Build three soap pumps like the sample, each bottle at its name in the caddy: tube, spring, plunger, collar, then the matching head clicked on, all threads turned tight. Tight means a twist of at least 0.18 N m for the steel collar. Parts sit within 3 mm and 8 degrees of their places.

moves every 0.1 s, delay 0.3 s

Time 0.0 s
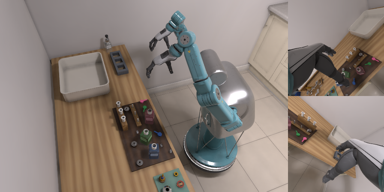C548 R528709543500600500401500484096t515488623i521606624m504606625e569711597 L520678447500600500599500516096t515512623i521394624m504394625e575682412

hold
R500499500 L500499500
R501496500e498498499 L501496500e502496501
R502492500e497495498 L502492501e503493502
R502488500e497492498 L502487501e503490503
R501485500e499488498 L501485500500500501500e503487504
R500483501500500501500e501485498 L501482500e505484505
R501479500e501483498 L501479500e506482509
R501476500e500479496 L501475501e507480514
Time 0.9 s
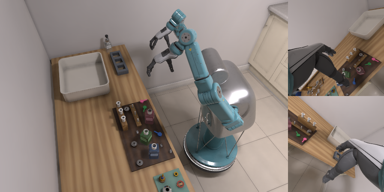C548 R528706543500600500401500484096t515488623i521606624m504606625e568709597 L521674448500600500599500516096t515512623i521394624m504394625e576680414

R501473500e500477495 L501473500e509478518
R500475500e502478496 L500475500e509478516
R500477500e503479498 L500478500e509479513
R500481500e504481499 L500481500e507480509
R500481500e504481499 L500481500e508480510
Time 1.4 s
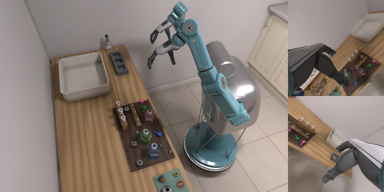C548 R529694543499600500401499484096t515488623i521606624m504606625e568699595 L522662448499600500599501516096t515512623i521394624m504394625e580669420

R500480500e503481498 L499479500e510479516
R500478500e503480498 L500477500e513477522
R500478500e504479498 L500478501e515477525
R500478500e504478499 L502476501e514477519
R500478500e504478498 L507472501499500502500e513475510
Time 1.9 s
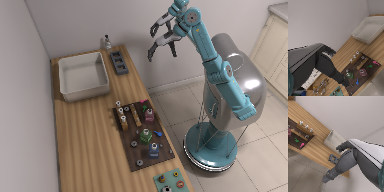C548 R529682543499600500401499484096t515488623i521606624m504606625e570688594 L522651448499600500599501516096t515512623i521394624m504394625e585658427

R500477500e504478498 L511468501499500502500e513474505
R500477500e504478498 L514466502499500502500e514473503
R500477500e503478497 L514465503500500502500e514473503
R500477500e503478497 L514465503500500502500e514473502
R499478500e504478498 L513468503499500502500e512474502
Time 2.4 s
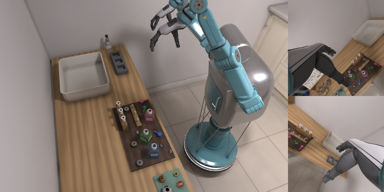C548 R529670543499600500401499484096t515488623i521606624m504606625e571676592 L525637448497600500599503516096t515512623i521394624m504394625e593645435

R499478500e504478498 L513468503499500502500e512474502
R500477500e503478498 L513468503e512474502
R500477500e503478497 L513467502500500502500e512474502
R499477500e503478497 L512468502e512474502
R499477499e503478497 L511469502499499501500e511475502
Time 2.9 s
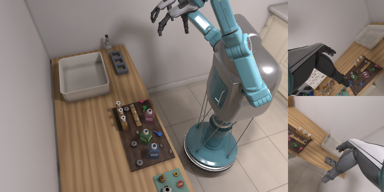C548 R529658544499600500401499484096t515488623i521606624m504606625e573664591 L532619449492600499598508516096t515512623i521394624m504394625e600630436

R499477499e502477497 L512468503499500501500e512475502
R500477500e502478497 L511468503500500501500e511475502
R500477500e502478497 L511468502500500501500e511475502
R500478500e502479498 L509470502499500501500e509475502
R499477500e501478497 L509469502499500501500e510475502
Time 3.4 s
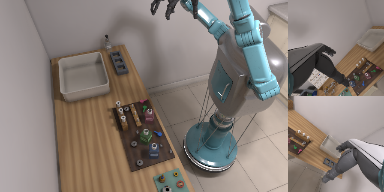C548 R528645543499600500401499484096t515488623i521606624m504606625e574652590 L539602450488599498598512516096t515512623i521394624m504394625e606616437

R499478500e501478497 L509471502e509476502
R499478500e501479497 L509471502500500501500e509476501
R500477500e501478497 L509471502e508476501
R500477500500500499500e500478496 L509470502500499501500e508476501
R499479500e500479497 L508472501e507476501
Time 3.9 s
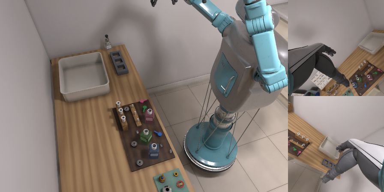C548 R528633543499600500401499484096t515488623i521606624m504606625e575640588 L544586451484599498598516515096t515512623i521394624m504394625e611602438

R499482500e500482498 L506476501499500500500e503477496
R499484500e500484500 L504480501e495480480
R499488500e500488499 L503485500500500501500e496485483
R499491499e500492499 L502490499e500491494
R500495500 L502494500e502495502
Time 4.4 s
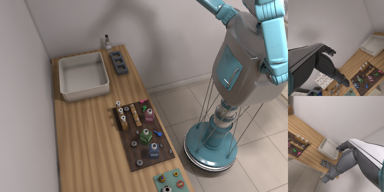C548 R528622543500600500401500484096t515488623i521606624m504606625e575629587 L549571452482598497597518516096t515512623i521394624m504394625e615589438

Le501497502
L501499501
hold
hold
hold
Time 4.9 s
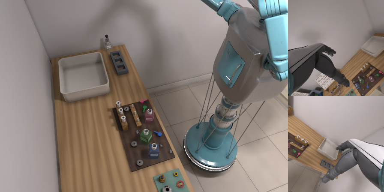C548 R528618543500600500401500484096t515488623i521606624m504606625e575625587 L550566452482598497597519516096t515512623i521394624m504394625e614584434

R500499500 B500500501
B503498507
B506495516
B510492527
B514489537
B518487546
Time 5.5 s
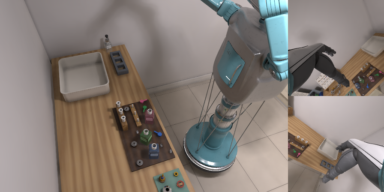C548 R527618542500600500401500483096t515488623i521606624m504606625e574625586 L550566452481598497597519517096t515512623i521394624m504394625e614584434

B521485554
B524483561
B526481567
B528480571
B529479575
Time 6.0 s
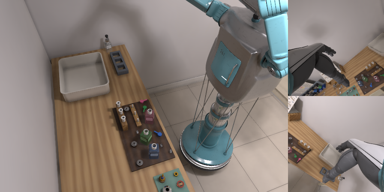C548 R510618528500600500405500468096t515488623i521606624m504606625e550625578 L547566441482598494593519531096t515512623i521394624m504394625e613584434

B530479577
B531479578
B531479578
B530479576
B528480572
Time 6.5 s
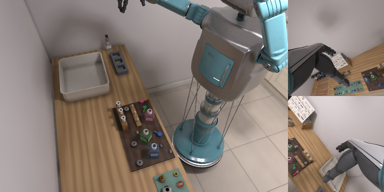C548 R485618495500600500418500443096t515488623i521606624m504606625e510625554 L544566422484598489581519556096t515512623i521394624m504394625e610584433

B526482567
B524483562
B521485555
B518487547
B514489538
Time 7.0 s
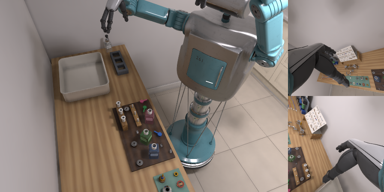C548 R470618455500600500437500422096t515488623i521606624m504606625e478625518 L548566401488598486562519576096t515512623i521394624m504394625e608584431

B510491528
B507495518
B503498508
hold
hold
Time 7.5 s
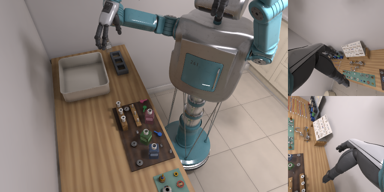C548 R468618429500600500451500413096t515488623i521606624m504606625e464625494 L553566390491598484548519586096t515512623i521394624m504394625e607584429

hold
hold
hold
hold
hold
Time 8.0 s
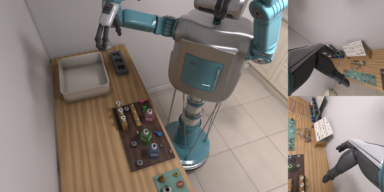C548 R468617428500600500452500412096t515488623i521606624m504606625e463625492 L554566390491598484547519586096t515512623i521394624m504394625e607584429

hold
hold
hold
hold
Ri501500500m501500500
Ri502500500
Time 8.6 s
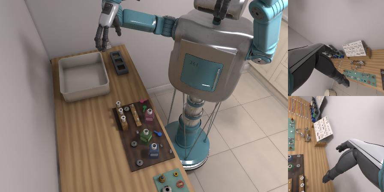C548 R468618428500600500452500412096t515488623i521606624m504606625e463625492 L553566389491598484547519586096t515512623i521394624m504394625e607584429

Rm502500500
hold
Ri501500500
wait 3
R500501499500499500500
R501505495502496501500
R502510489504492502500
R503517481506487503500e502510483
R504524475507482503500e503515476
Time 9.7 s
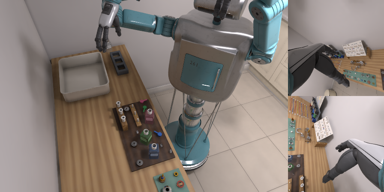C548 R468618427500600500453500412096t515488623i524605624m506606625e463625492 L553566389491598484547519586096t515512623i521394624m504394625e607584429

R505532470508477503500e504520473
R507540466509473503500e506524470
R510548464510470503500e509529467
R512556462509467503500e512535467
R516564462508465501500e515540468
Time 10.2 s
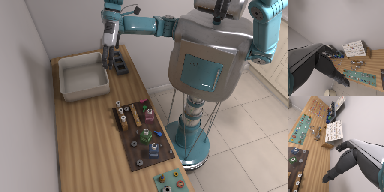C548 R470630416493599512483510402096t515488623i524605624m506606625e464631482 L553566389491598484547519586096t515512623i521394624m504394625e607584430

R519572464507463499500e518545470
R523577468505462497500e521549474
R528581473503463495500e524551478 Le500500500
R532582479501465494500e527550483
R535581484499467493500e529549488 Le501500497
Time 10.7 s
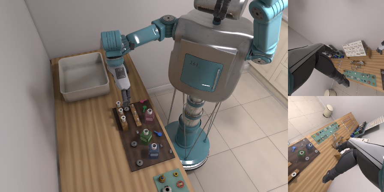C548 R477664396481597518544525414096t515488623i524605624m506606625e471650465 L553566389491598484547519586096t515512623i521394624m504394625e607584429

R537577490498470491500e530546492
R538572496498473491500e530541495 Le499500502
R537564500497476491500e528536499
R535555503496480492500e525531501
R530543505497485492500e521524503
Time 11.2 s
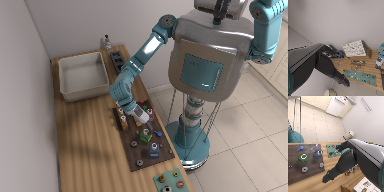C548 R495707387487599508588515456096t515488623i524605624m506606625e486677456 L553566389491598484547519586096t515512623i521394624m504394625e607584428

R523532504497489494500e516517503
R515522503498493496500e511511502
R508511502
hold
R500500500500500500500
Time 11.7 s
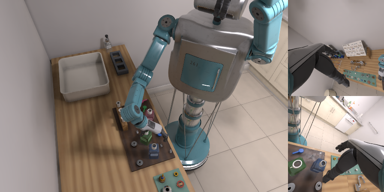C548 R512731388499600500599501484096t515488623i524605624m506606625e498691456 L553566389491598484547519586096t515512623i521394624m504394625e607584429

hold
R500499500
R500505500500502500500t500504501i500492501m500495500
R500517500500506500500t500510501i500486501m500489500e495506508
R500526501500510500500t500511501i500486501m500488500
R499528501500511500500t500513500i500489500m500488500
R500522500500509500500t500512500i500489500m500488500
